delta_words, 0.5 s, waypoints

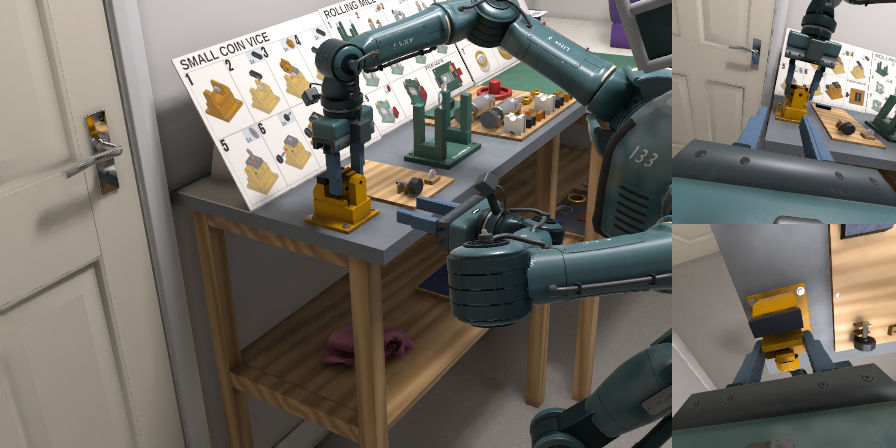R -16 547 1284, 0 100 0, 60 0 80, 51. L 87 547 1154, -80 -1 61, 61 1 80, 46. Base. Camera 621, -3 44 90, 100 6 0

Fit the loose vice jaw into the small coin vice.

R down 9 close 11 L right 0
